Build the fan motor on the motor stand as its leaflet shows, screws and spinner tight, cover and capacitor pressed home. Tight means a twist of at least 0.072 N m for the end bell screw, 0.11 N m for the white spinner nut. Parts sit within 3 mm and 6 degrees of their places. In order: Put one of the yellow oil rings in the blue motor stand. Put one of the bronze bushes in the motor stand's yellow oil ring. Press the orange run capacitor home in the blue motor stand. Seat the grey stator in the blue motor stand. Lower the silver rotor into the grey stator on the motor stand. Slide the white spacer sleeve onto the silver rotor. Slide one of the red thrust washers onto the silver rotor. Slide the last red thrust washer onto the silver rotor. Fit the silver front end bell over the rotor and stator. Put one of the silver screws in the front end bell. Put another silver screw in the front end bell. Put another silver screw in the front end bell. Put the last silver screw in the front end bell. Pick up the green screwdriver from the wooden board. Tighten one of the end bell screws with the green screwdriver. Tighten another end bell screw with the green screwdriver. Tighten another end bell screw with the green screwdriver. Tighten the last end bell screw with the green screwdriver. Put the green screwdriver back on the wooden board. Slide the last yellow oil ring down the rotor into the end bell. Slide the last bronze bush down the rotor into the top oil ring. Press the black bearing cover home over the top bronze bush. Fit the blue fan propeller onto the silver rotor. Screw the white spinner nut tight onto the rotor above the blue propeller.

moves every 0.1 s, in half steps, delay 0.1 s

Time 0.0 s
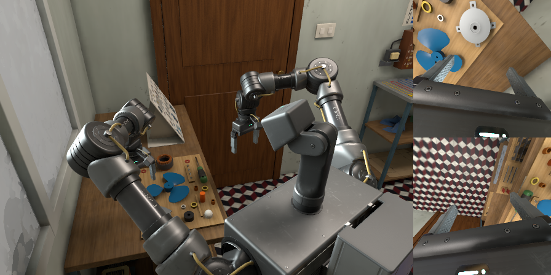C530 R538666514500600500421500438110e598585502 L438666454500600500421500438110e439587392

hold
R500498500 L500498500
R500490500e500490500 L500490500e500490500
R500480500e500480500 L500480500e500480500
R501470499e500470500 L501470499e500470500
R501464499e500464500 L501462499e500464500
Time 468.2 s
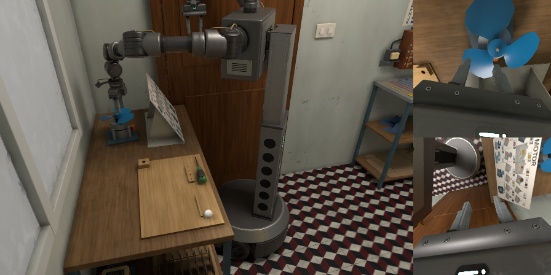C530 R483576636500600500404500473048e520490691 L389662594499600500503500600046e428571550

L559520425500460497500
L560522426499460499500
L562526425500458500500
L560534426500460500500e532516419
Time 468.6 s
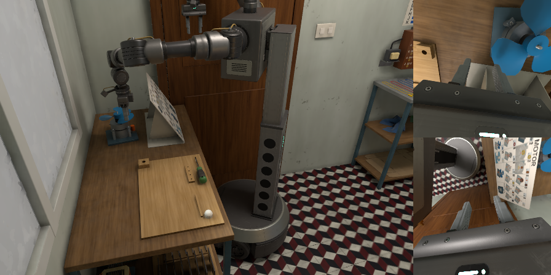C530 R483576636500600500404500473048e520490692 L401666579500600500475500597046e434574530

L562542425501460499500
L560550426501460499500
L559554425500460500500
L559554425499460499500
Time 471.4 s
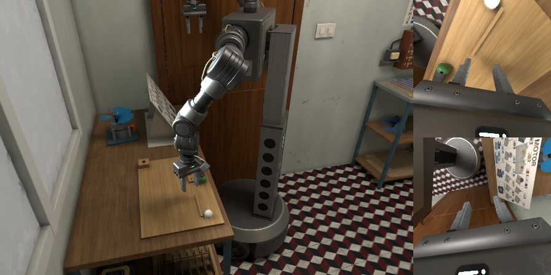C530 R483576636500600500404500473048e519490692 L485688473500600500422500438046e520567470

L557502426500460500500e544496501
L553510433500464500500
L545518443500468500500
L532524460499478499500
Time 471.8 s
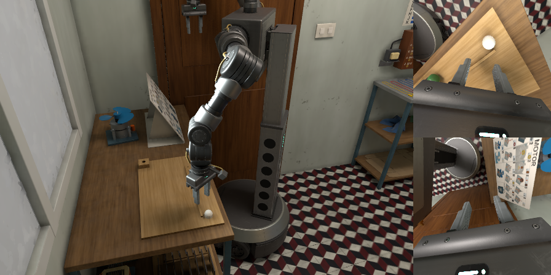C530 R483576636500600500404500473048e519490692 L496690459500600501441500419046e527567470

L518524475497488500500
L508516490499496501500
L503506497500498500500
hold
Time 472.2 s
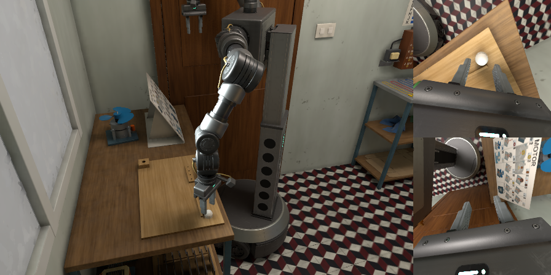C530 R483576636500600500404500473048e519490692 L500694454500600500448500415046e527570470

hold
hold
L501516501
L500530503
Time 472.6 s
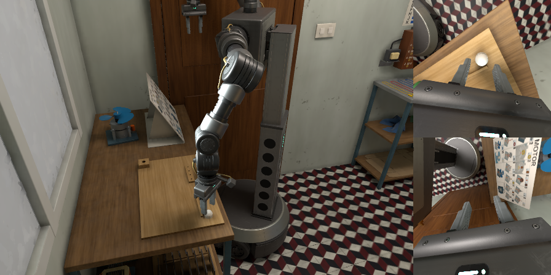C530 R483576636500600500404500473048e519490692 L500695455500600500448500414046e526570470

L499532501
L499524499e504526502
L500518497499500501500e532536503
L501514501e551548505
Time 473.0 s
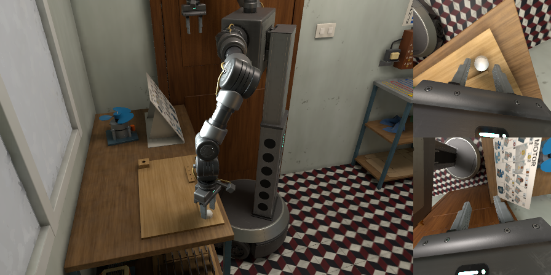C530 R483576636500600500404500473048e519490692 L499701454500600500448499414046e527577470

L503508503500500500500e541536506
Le513516502
hold
L499500501
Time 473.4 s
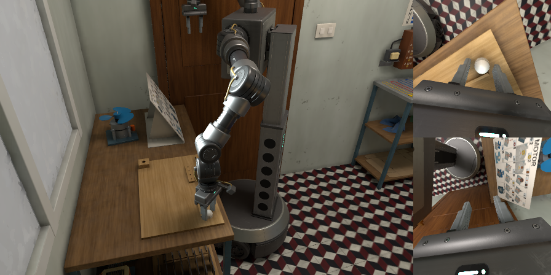C530 R484576636500600500404500473048e519490692 L500702455500600500448500414046e532581471

hold
L501500501500500500474
hold
hold
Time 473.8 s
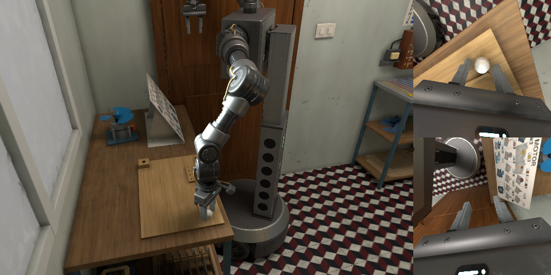C530 R483576636500600500404500473048e520490692 L500702455500600500448500414032e532581471

hold
hold
hold
hold
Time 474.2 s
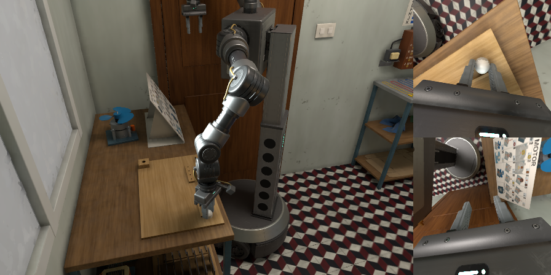C530 R483576636500600500404500473048e520490692 L500702455500600500448500414029e532581471

hold
L497478506
L488460516500498500500
L467456544500494500500
L443468571500490500500
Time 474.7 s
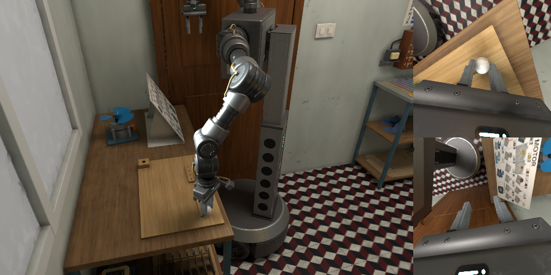C530 R483576636500600500404500473048e519490691 L497696459500600500450500414029e533577471

L428484587500488500500
L423494591500486500500e452516498
L426500591501486499500e442520499
L426500591501488499500e428518501
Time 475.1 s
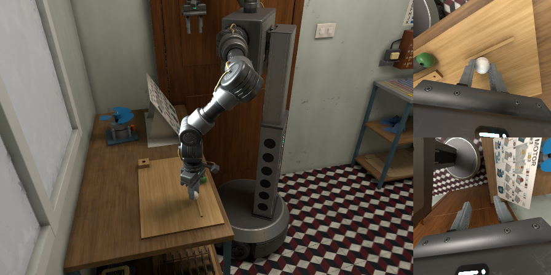C530 R483576636500600500404500473048e519490692 L480694479500600500459500409029e524579470

L426498591500488500500e406504504
L426498591500488500500e381488511
L426498594500486500500e369482519
L426500594501486499500e373490526
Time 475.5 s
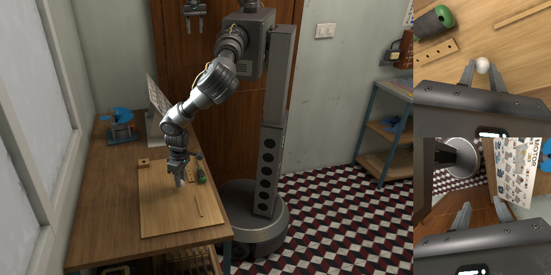C530 R483576636500600500404500473048e519490691 L467694495500600499466499406029e501578473

L425500593501486501500e386504536
L426498594501488501500e396512540
L428492593500488500500e404516546
L428486593501488499500
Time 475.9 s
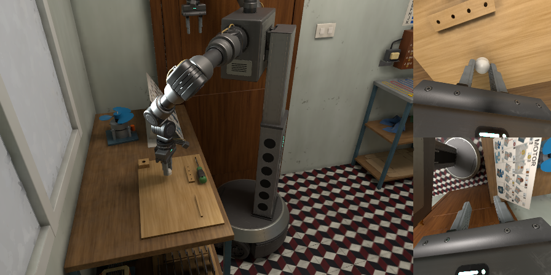C530 R483576636500600500404500473048e519490691 L452693514499600500475500403029e480579480

L429480591501488499500
L428470587500488500500
L431458584499488501500
L432450583500488500500
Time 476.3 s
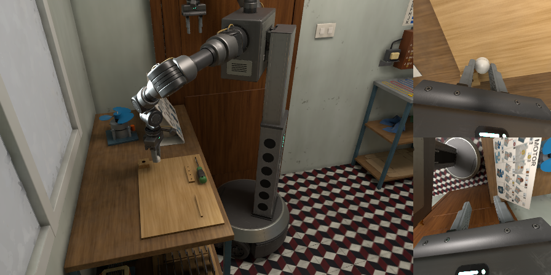C530 R483576636500600500404500473048e519490691 L438687532500600500483500401029e464581491

L437444582500488500500
L437442579500488500500
L437440579500490500500e439472561
L437440579500490500500
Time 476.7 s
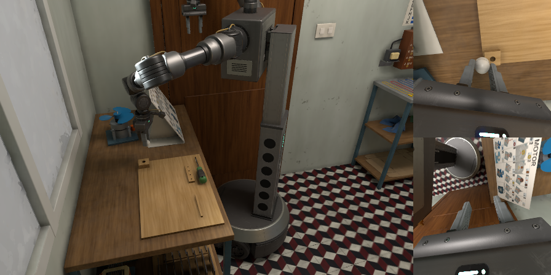C530 R483576636500600500404500473048e520490691 L425676548500600500492500400029e451577502

L435442580500488500500
L435448583500488500500e443470577
Re493494501 L432460586500488500500e443472589
L429472589500488500500
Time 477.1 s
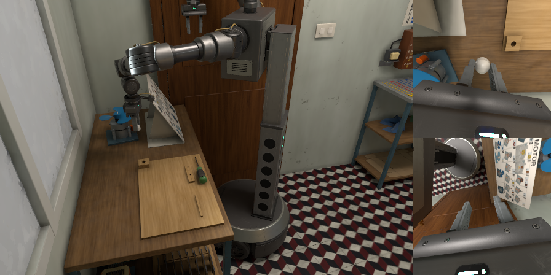C530 R483576636500600500404500473048e519489692 L411665564500600500500500400029e440571517

L426482591500488500500
L426482591499488501500
L428476590499488501500
L429466589501488501500
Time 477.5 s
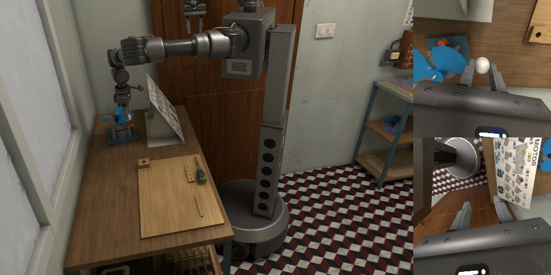C530 R483576636500600500404500473048e519489692 L397661583500600500509500400029e431570539

L432462586501488501500
L434468585499488501500e482484619
L440490576499490501500e490498623
L449512563499490501500
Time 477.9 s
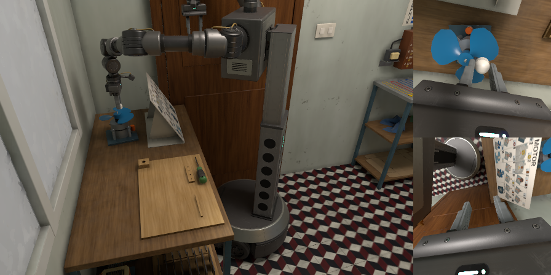C530 R483576636500600500404500473048e519490692 L383656600501600500517500401029e427568562

L466526539
L484528518
L494524503
L500518497
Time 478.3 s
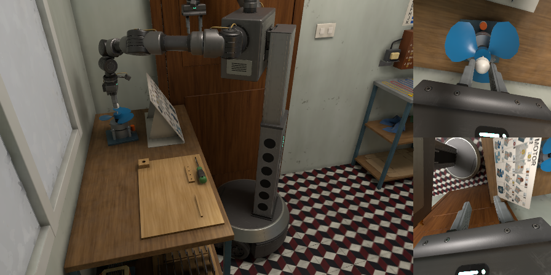C530 R483576636500600500404500473048e519490692 L379661605500600500519500402029e428573574

L500512497
L500510500
hold
hold
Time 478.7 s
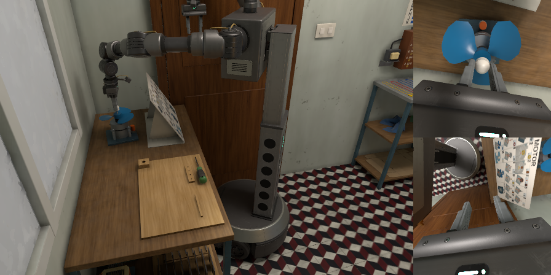C530 R483576636500600500404500473048e519490692 L379663605500600500519500402029e428574574

L500500500
hold
hold
L500502500
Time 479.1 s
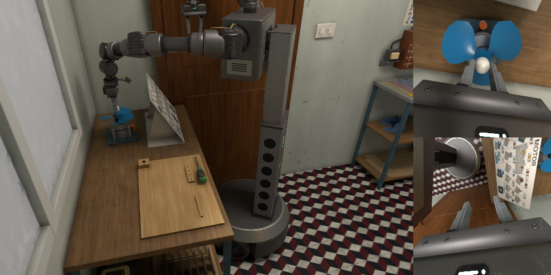C530 R483576636500600500404500473048e519490692 L379663605500600500519500402029e428574574

L501506501
L501508501
L501508499
L501508499
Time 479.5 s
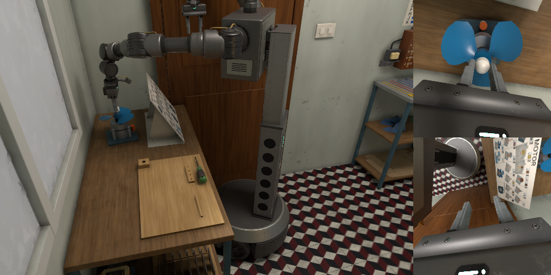C530 R483576636500600500404500473048e519490692 L379664605500600500519500402029e428575574

L500506500
L500506500
L500506500
L500508500
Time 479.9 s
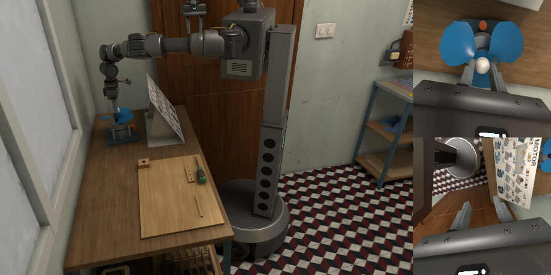C530 R483576636500600500404500473048e519490692 L379666605500600500519500402029e428576574

L500508500
L500506500
hold
L500500500
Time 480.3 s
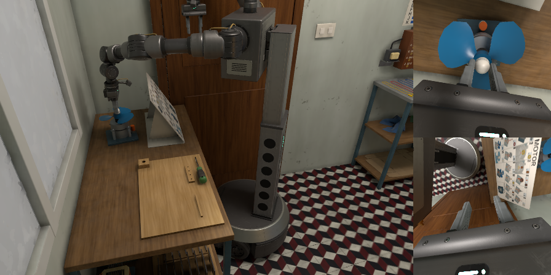C530 R483576636500600500404500473048e519490692 L379667605500600500519500402029e428577575

hold
hold
L500504500500548500500
L499508501500598500500
L499508501500624500500e498478507
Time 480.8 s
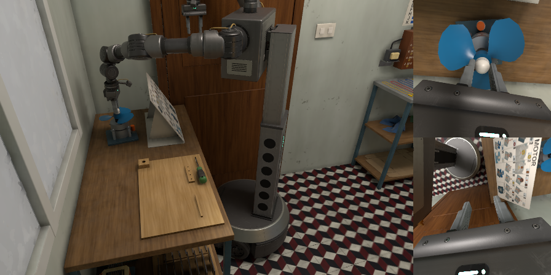C530 R484576636500600500404500473048e519490692 L379667605500600500478500403029e428576575

L501508501500628500500e499482501
L501508499500628500500e499494496
L501508499500628500500e500502497
Re504500499 L501508499499628499500e500504503
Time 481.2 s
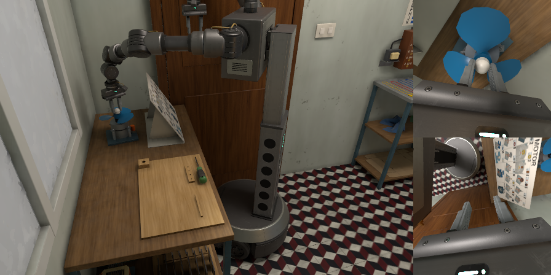C530 R484576636500600500404500473048e519489692 L379667605500600501416500446029e428573575

L500508500497628500500e500504506
L501508499499626501500e500504497
Re500496500 L500508500500628500500e500504497
L499508499500628500500e500504497
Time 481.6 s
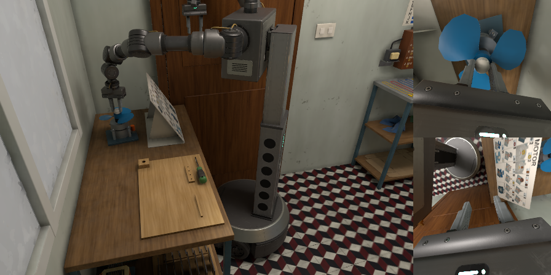C530 R484576636500600500404500473048e519489691 L379667605500600500409500541029e428573575

L501508499499626499500e500504503
L501508499500628500500e500500497
L501508499500628500500e500502497
L500508497500628500500e500502497
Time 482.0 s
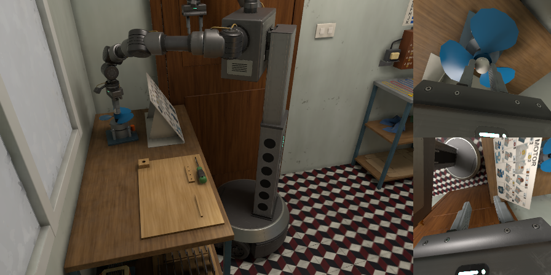C530 R484576636500600500404500473048e519489691 L379667605500600500474500597029e428573574

L500508497499628499500e503504503
L500508497499628499500e500506503
L500508497500626500500e500506497
L500508497500626500500e500504497
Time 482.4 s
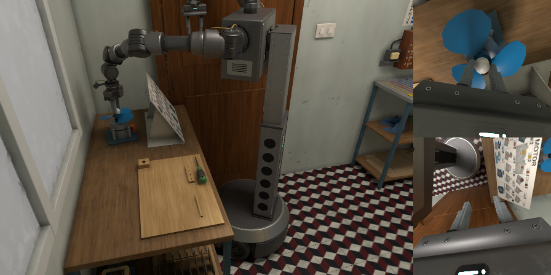C530 R484576636500600500404500473048e520490691 L379667605500600500549500587029e428573574

L499508499500626500500e499504501
L499508499499628501500e501504501
Re500500500 L499508499499626501500e500506503
L497508497499626501500e500504500
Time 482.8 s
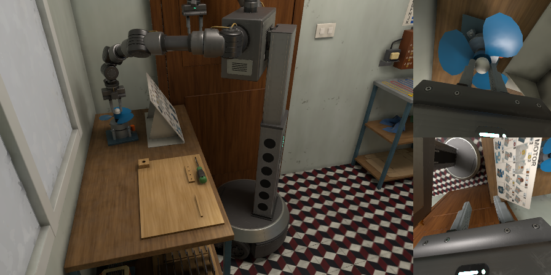C530 R484576636500600500404500473048e519489691 L379667605500600500600500507029e428573574

L497508497499618499500e501504507
L499508499499578499500
L499508499500534500500
hold
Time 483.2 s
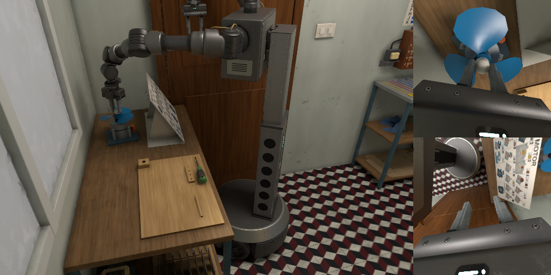C530 R484576636500600500404500473048e520490691 L379667605500600500592500462029e428572575

hold
hold
L497502500500500500500
hold
hold
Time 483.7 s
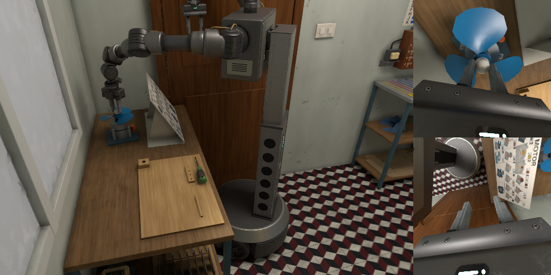C530 R483576636500600500404500473048e520490691 L379667605500600500592500461029e428572575

hold
L500500500500500500500
hold
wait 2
L500500500500500500511
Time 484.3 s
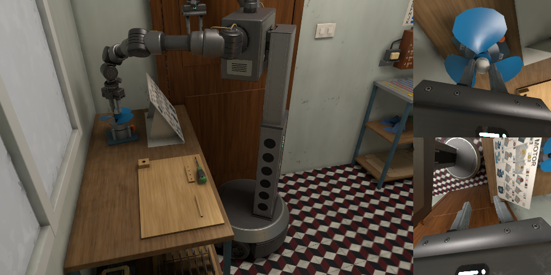C530 R483576636500600500404500473048e520490691 L379667605500600500592500461029e428572575

hold
hold
hold
L500500500500488500500
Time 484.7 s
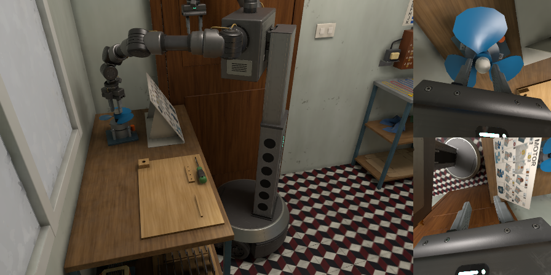C530 R483576636500600500404500473048e520490691 L379668605500600500592500462040e428572575

L501498501499444501500
L501498501499400501500
L501498501500378500500
L500500500500374500500
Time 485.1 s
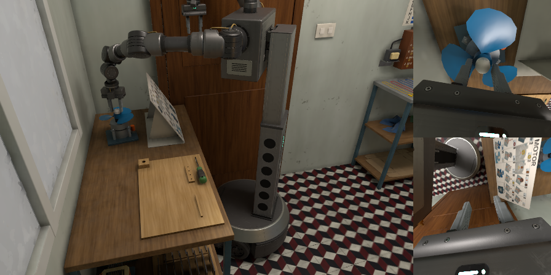C530 R483576636500600500404500473048e520490691 L379667605500600500598500517040e428575574

L500500500500372500500
L503500500500372500500
L503500500500372500500e499508499
L500500500500372500500e497498503
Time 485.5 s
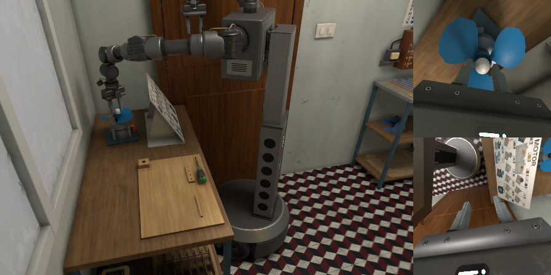C530 R483576636500600500404500473048e519490691 L379667605500600500538500592040e428579574

L499498501500372500500
L500500500500372500500e501502499
L500500500500372500500e500498500
L501500499500372500500e497496500
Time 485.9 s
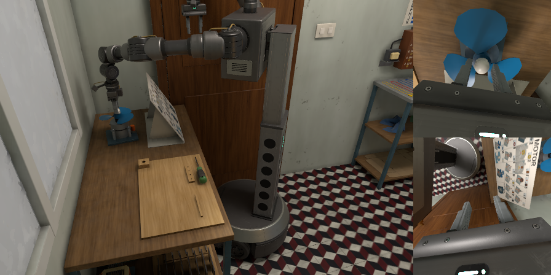C530 R483576636500600500404500473048e519490691 L379667605500600500462500592040e428579574

L500500500500372500500e497498503
L500500500500374500500
L501500501500374500500e499504501
L500498500500370500500e500496500
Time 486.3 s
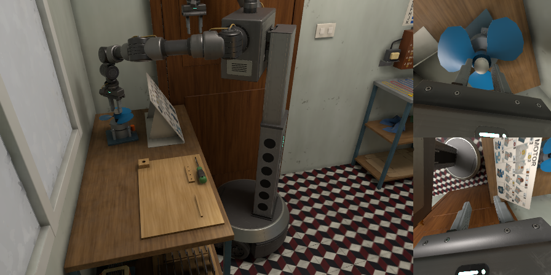C530 R483576636500600500404500473048e520490691 L379667605500600500404500529040e428579574

L501500499500370500500e499496501
Re500502500 L501500501500372500500e500498503
L500500500500372500500
L500500500500374500500e499502501
